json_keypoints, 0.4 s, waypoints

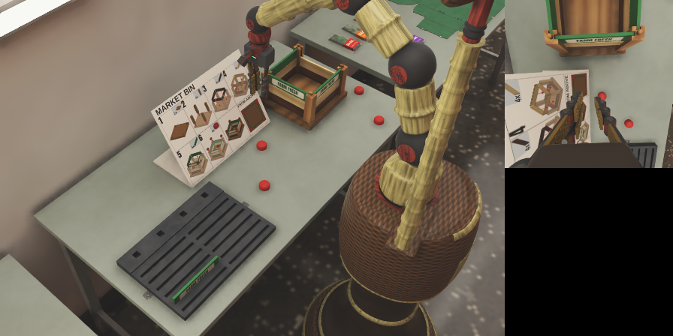R 624 -172 1025, 0 -1 -100, -99 15 0, 24. Base. Camera -118 1140 2306, 34 -57 -75, -86 -50 0
{"arm": {"points": [624.6, -171.1, 1145.5, 645.7, -175.5, 1025.4, 602.3, -168.7, 1025.6]}, "base": [0.0, 0.0, 0.000]}

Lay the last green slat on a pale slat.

{"arm": {"points": [591.0, -22.2, 1132.0, 612.5, -25.2, 1011.9, 569.0, -18.5, 1012.1]}, "base": [0.0, 0.1, 0.000]}
